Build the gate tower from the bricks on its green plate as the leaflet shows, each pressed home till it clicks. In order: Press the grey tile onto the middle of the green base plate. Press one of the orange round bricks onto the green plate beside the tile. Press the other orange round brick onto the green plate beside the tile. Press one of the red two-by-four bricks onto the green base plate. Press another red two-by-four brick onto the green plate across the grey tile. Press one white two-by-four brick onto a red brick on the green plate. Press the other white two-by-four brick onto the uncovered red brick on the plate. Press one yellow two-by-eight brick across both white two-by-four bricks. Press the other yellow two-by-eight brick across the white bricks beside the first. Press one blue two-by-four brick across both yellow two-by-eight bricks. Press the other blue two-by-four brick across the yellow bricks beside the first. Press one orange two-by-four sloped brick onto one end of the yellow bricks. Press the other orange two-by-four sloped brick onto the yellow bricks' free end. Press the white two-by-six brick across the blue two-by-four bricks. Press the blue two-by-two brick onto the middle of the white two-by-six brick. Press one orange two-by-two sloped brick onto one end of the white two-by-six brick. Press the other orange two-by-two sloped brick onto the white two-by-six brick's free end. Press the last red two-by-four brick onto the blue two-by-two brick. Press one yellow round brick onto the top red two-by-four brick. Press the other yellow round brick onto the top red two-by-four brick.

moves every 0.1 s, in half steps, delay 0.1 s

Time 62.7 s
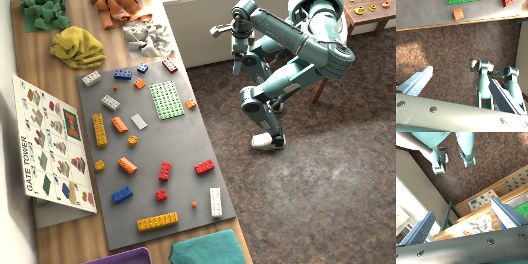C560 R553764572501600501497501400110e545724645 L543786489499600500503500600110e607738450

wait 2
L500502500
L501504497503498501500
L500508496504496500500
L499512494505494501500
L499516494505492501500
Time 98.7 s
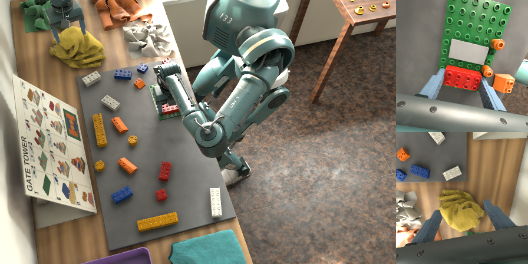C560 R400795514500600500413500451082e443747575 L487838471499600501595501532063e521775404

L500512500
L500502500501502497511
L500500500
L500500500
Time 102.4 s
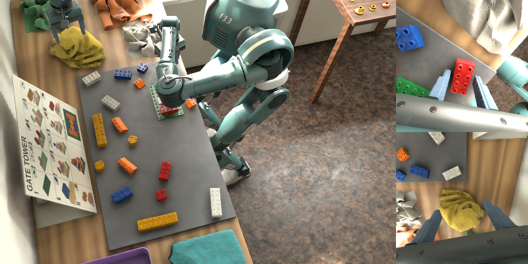C560 R400795514500600500413500451082e443747575 L486839524500600499580501560040e491780449

hold
hold
hold
hold
L498490492501490502500
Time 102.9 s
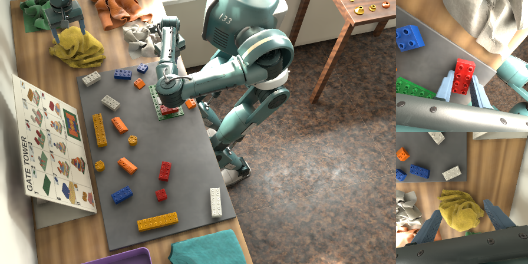C560 R400795514500600500413500451082e443747575 L486839524500600499580501560031e491780449

L495478484501478502500
L492470467500460500500e506484466
L491472452500442500500
L489474442500430500500
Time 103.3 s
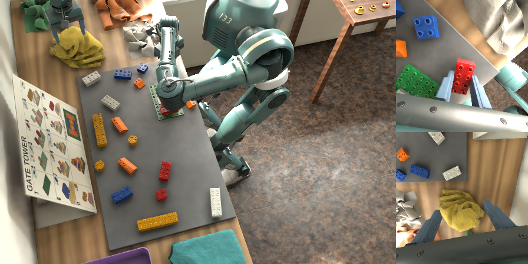C560 R400795514500600500413500451082e443747575 L484834519499600500566501575031e491778445

L490480439500426500500
L488484440500426500500
L488490440500426500500
L489496442500428500500
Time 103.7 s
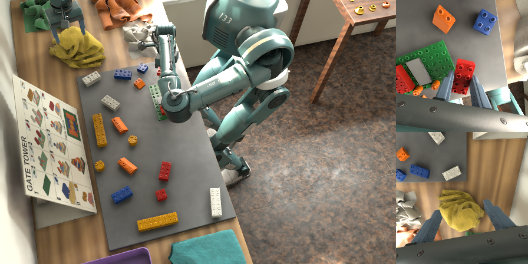C560 R400795514500600500413500451082e443747575 L482830506500600500518500598031e496777434

L489500446500432500500
L491512457500446500500
L492522467500460500500e520508474
L497526483498478501500
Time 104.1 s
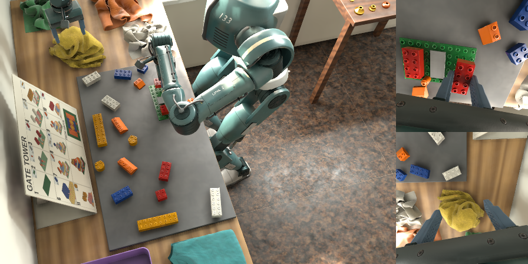C560 R400795514500600500413500451082e443747575 L480831496500600500474500597031e502779424

L499522494
L500514500
hold
hold
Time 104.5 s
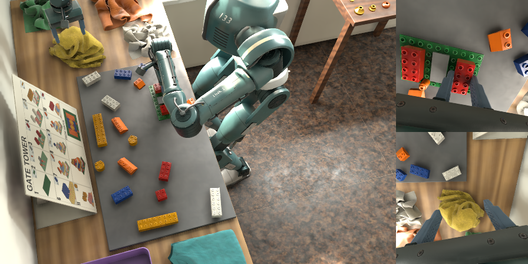C560 R400795514500600500413500451082e443747575 L480835494499600499468500595031e503781423

hold
L500502500502502499500
L500504500503502498500
L500506500
L501508502
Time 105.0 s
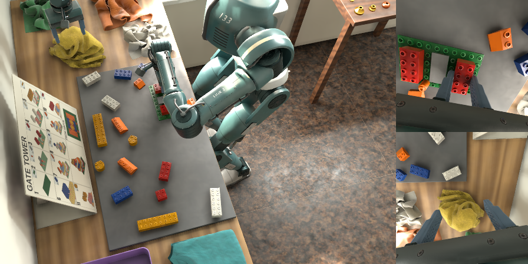C560 R400795514500600500413500451082e443747575 L480836494500600501469499595031e504781423

L500512500
L500516500
L500526500
L500534500
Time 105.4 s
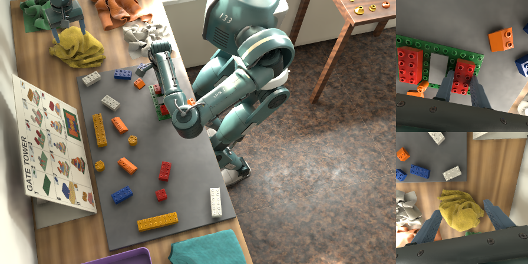C560 R400794514500600500413500451082e443747575 L480837494500600501469499595031e504782423

L500530500
hold
hold
hold
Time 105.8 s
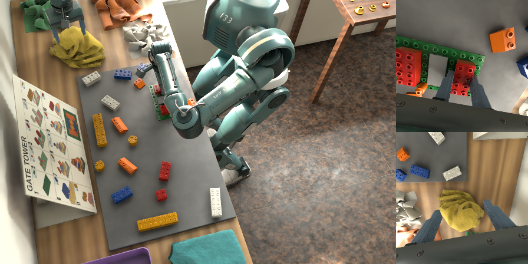C560 R400795514500600500413500451082e443747575 L479838494500600501469499595031e504783423

L500512500
L500502500500500500511
L500498500
L503496501
hold
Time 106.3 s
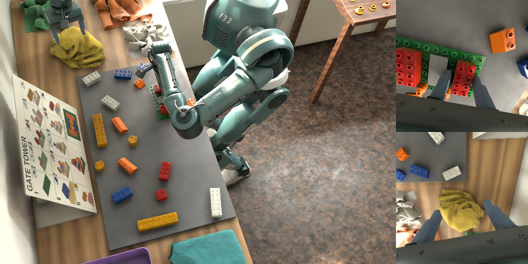C560 R400795514500600500413500451082e443747575 L480838494500600501469499595042e504783423

L500498500499500498508
L500484500
L496466500500502500500
L480444493501512502500
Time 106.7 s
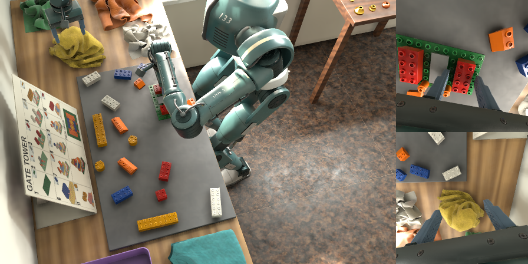C560 R400795514500600500413500451082e443747575 L480835494501600500469500595050e504782423

L458432483500524500500
L426450469500542500500
L403480462500556500500
L391506457500562500500
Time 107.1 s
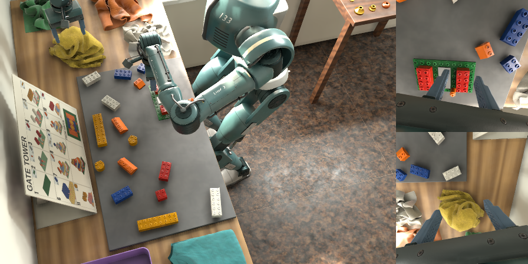C560 R400795514500600500413500451082e443747575 L469825490500600501491499600050e502775422

L389516456500564500500e483484519
L396524457498562501500
L403526462498558501500
L418526467499548503500
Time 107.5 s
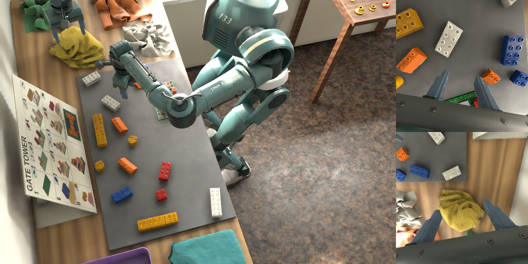C560 R400795514500600500413500451082e443747575 L447828481501600500534500594050e499772426

L436524475501538502500
L459518482498526501500
L474510492498516501500
L488504495
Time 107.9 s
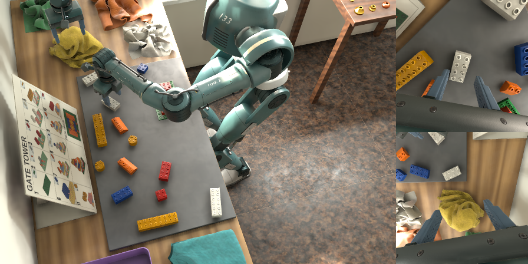C560 R400795514500600500413500451082e443747575 L435832476501600500556500583050e496773432

hold
hold
hold
L496522500
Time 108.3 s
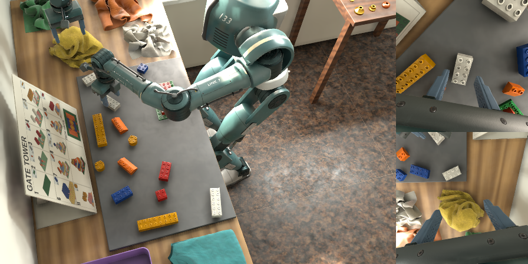C560 R400795514500600500413500451082e443747575 L434832476500600500557500582050e495773433

L492542502502502499460
L492538502502502499460
L497518502501500502460
L500506500501500502465
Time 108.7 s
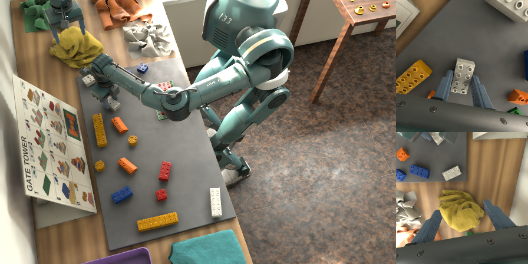C560 R400795514500600500413500451082e443747575 L433838476500600501558499581031e495776435

L503504501500500500500
hold
L500504500
hold
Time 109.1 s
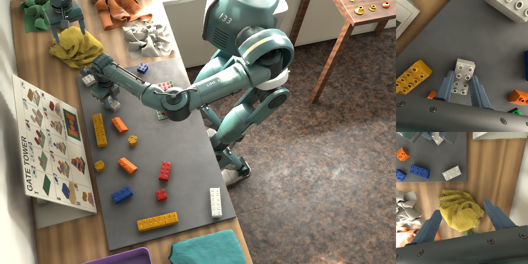C560 R400795514500600500413500451082e443747575 L433838476500600500558500581030e495776435

hold
L511494498500494500500
L527482498500486500500e512488472
L557468494500472500500e525484448
L587462493502458499500e538486431
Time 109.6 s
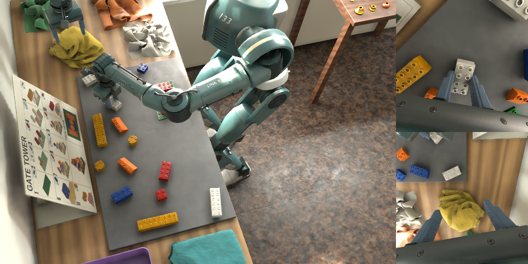C560 R400795514500600500413500451082e443747575 L435837476500600500554500584030e496776432

L606464491502448499500
L617468489501444497500
L618472488501442497500
L619476490501440497500
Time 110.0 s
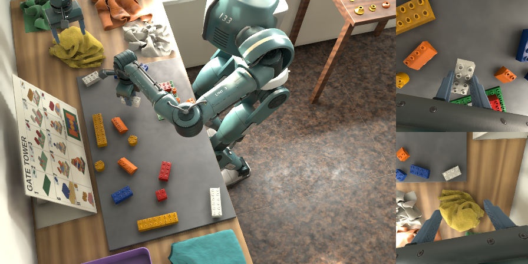C560 R400795514500600500413500451082e443747575 L455829474499600501523499597030e505774418

L617482489499442498500
L608490490499446498500e549498457
L585502492501458497500
L561516494501470497500
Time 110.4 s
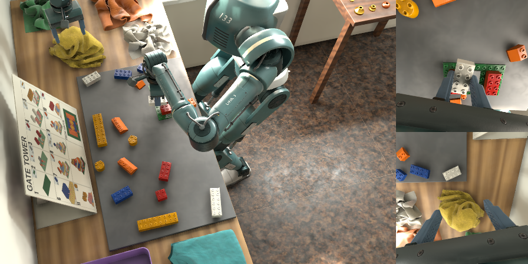C560 R400795514500600500413500451082e443747575 L479826472499600501483499598030e517774407

L533524497502484499500
L512522500500494500500
L500512500
hold
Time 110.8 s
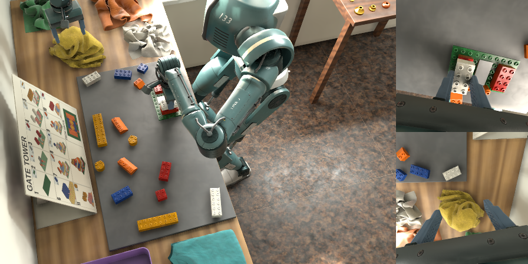C560 R400795514500600500413500451082e443747575 L487829471500600501469499595030e522776404

hold
L500500500
hold
L498502501
L498504501
L498506501
L500508500
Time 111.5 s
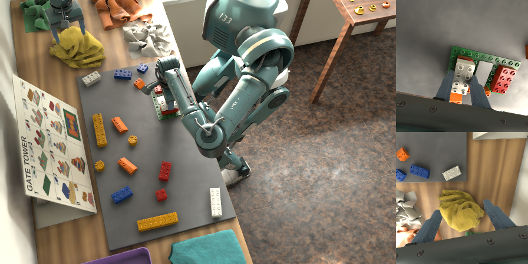C560 R400795514500600500413500451082e443747575 L487830472500600501469499595030e521777404

L500514500
L500518500
L500528500
L502534499500500500500
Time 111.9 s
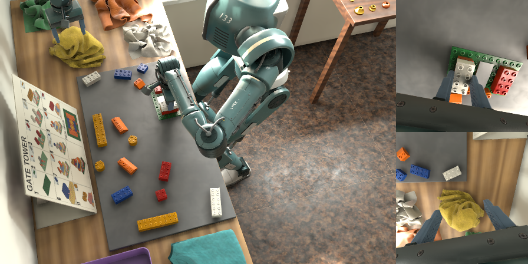C560 R400794514500600500413500451082e443747575 L487831472499600501469499595030e521777404

L502530499
hold
L502526499
hold
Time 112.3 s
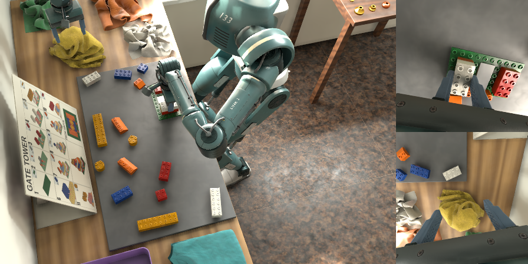C560 R400795514500600500413500451082e443747575 L487833472499600500469499595031e521778404

L502522499
L502512499
L502502499501500497511
L502500499
hold
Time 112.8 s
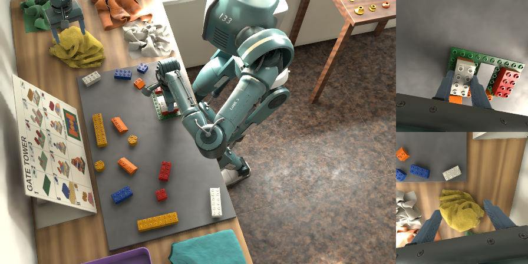C560 R400795514500600500413500451082e443747575 L487833471499600501469499595036e521778404

L500498500
R502502499 L500496500500500500508
R504514495500498500500 L500482500
R509532492500496500500 L499464498
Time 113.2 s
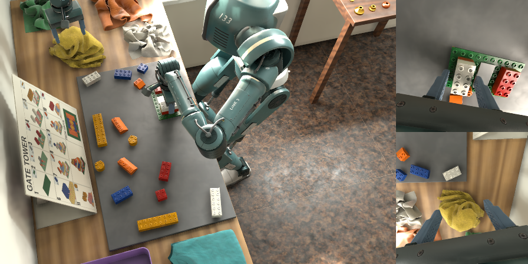C560 R400795513500600500413500451082e443747575 L487832471500600501469499595050e521778404

R517556485500492500500 L498438489
R523576480500490500500 L496420474
R528588477500488500500 L499424447
R529592474500486500500 L498440422
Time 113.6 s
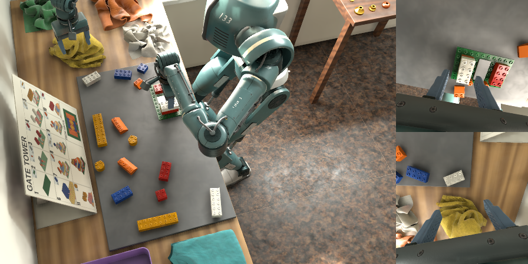C560 R404807511500600500416500446082e442751575 L486819468499600501469499595050e522772402

R530592473500486500500 L499462403
R530586476500488500500 L497480395
R526574480500490500500 L497492393499502498500e580484467
R519558484500492500500 L498500394
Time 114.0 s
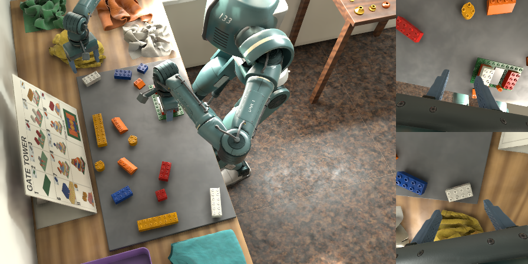C560 R410826505500600500421500438082e442760573 L486812447500600501469499595050e536767394

R512542488 L497506393500502500500
R508526493498498501500 L497512393
R502510496498498501500 L498516394
R500502500 L498518394498502501500
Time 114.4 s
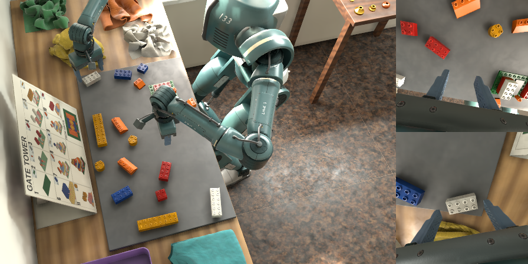C560 R413834503500600500423500436082e442765571 L486813425500600501471499596050e551766390

L498522394
L497522395
L497526395
L497528395497502499500e509498499
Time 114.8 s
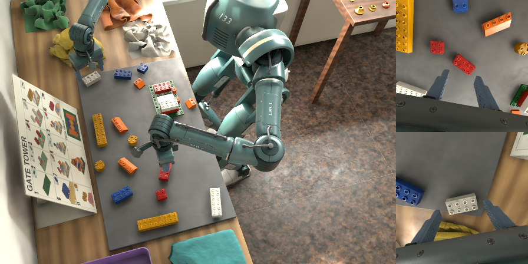C560 R413834503500600499424499436082e442765572 L485817403500600501472499596050e559766389

L498530397e504496500
L498530397
L499534399
L499536403500502500500
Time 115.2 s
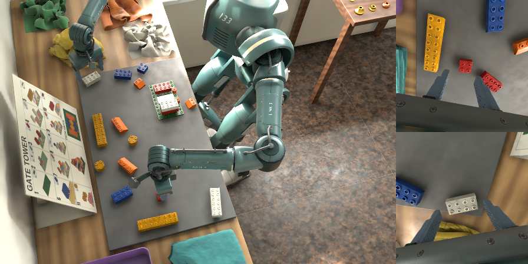C560 R413834503500600499423499436082e442765572 L485824381500600500472500596050e560766389

L497534420
L498532437
L496524458
L497518476
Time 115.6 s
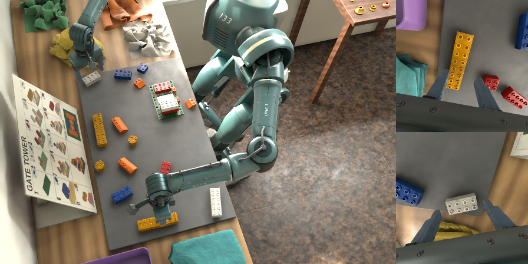C560 R413834503500600499423500436082e442765572 L485831365500600501473499596050e556769390

L499510491
hold
hold
hold
hold
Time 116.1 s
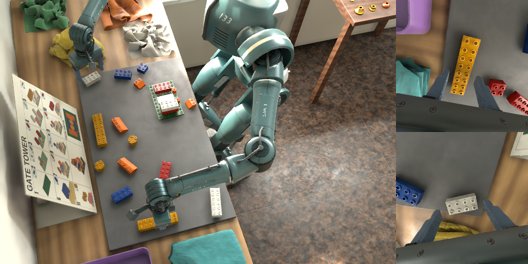C560 R413834503500600499423500436082e442765572 L485833364500600501473500596050e554770390

hold
hold
L499500503
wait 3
R500524500502500499500
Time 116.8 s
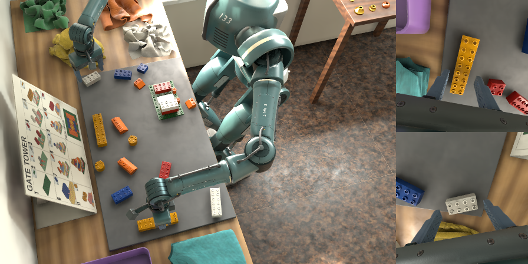C560 R413834503500600499423500436082e442765572 L485832364500600500473500596050e554770390

R500544500502500499460
R500540500501500497460
R498518501500500500460
R500506500500500500460
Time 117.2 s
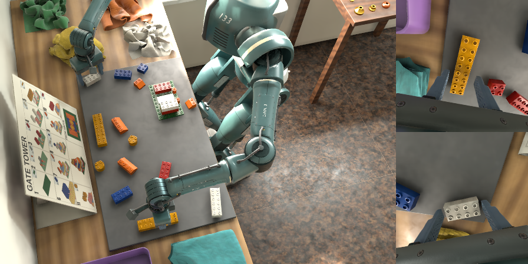C560 R413840503501600500424501436070e442768570 L485833364500600500473500596050e554770390

R500502500500500500460
R500502500500500500490
R500502500500500500490
R500502500500500500490
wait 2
R504488500
R515472498500502500500
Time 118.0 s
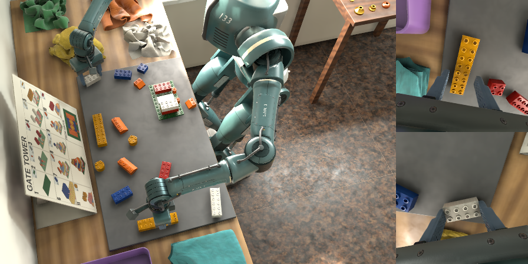C560 R413840503501600500423501436063e442768570 L485832364500600500473500596050e554770390

R541456495500506500500
R567452491500510500500
R586456489500514500500
R597468487500516500500
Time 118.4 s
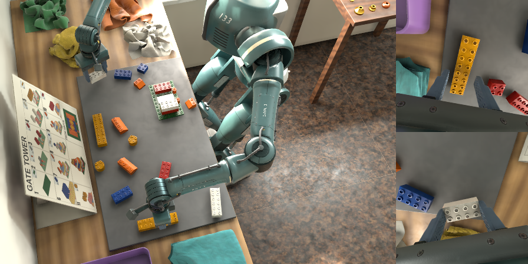C560 R421833502501600500421501439063e442764573 L485832364500600501473500596050e554770390

R601478487502516499500e499480503
R601486487501516497500
R603490486499516498500
R605494485500516500500
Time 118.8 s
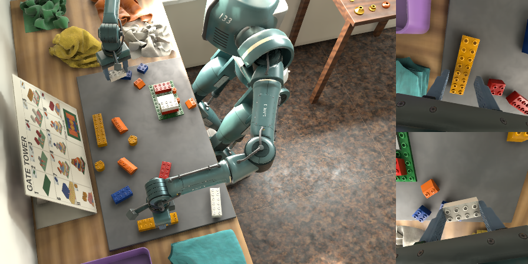C560 R441827500501600500415501448063e442760574 L485833364500600501473500596050e554770390

R605496485500516500500
R603500486501516497500
R601504487501516497500
R597506487502516499500
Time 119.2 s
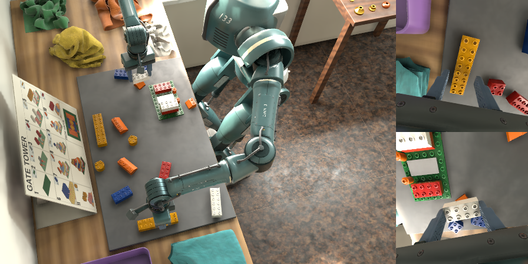C560 R463826497501600500409501458063e442760568 L485832364500600501473500596050e554770390

R582512489500514500500
R559518493499510498500
R530522496
R511520498
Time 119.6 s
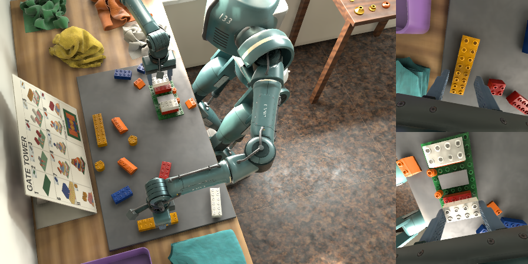C560 R480829495501600501406501467063e443763560 L485832364500600501473500596050e554770390

R502514499
hold
hold
hold
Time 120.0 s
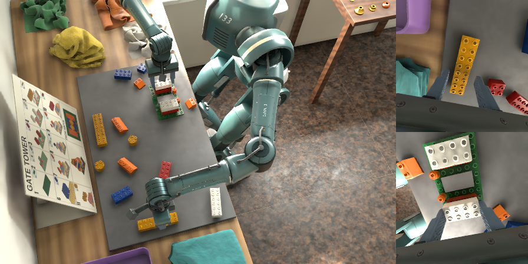C560 R481832495501600500405502468063e443765559 L485832364500600500473500596050e554770390

R498500501501502502500
hold
R497502499
R497504499
R500506500
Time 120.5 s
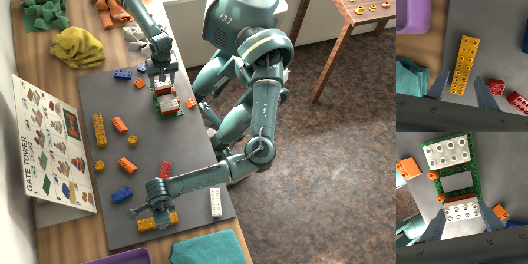C560 R481832495501600501405501468063e443764558 L485832364500600500473500596050e554770390

R500508500e501498497
R500512500
R500518500
R500528500
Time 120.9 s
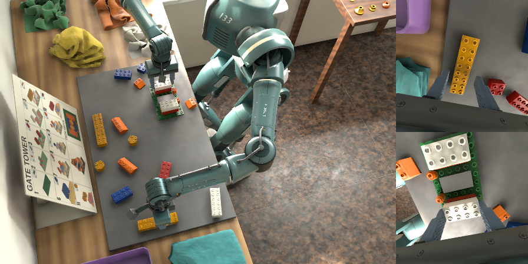C560 R481833495501600501405501468063e443764558 L485832364500600500473500596050e554770390

R500534500
R500530500
hold
hold
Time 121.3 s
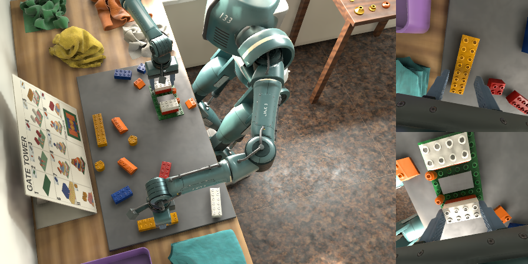C560 R481834495501600501405501469063e443765558 L485832364500600500473500596050e554770390

hold
R499512503 L494514497
R499502503 L488528495
R499500503 L486532496497502499500
L490524499
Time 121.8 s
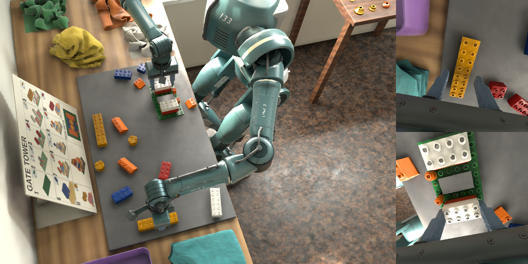C560 R481835495501600501405501468063e443765558 L483836363500600500473500596050e552772391

L496514500
hold
hold
R500500500500500500511 L500500500500500500460
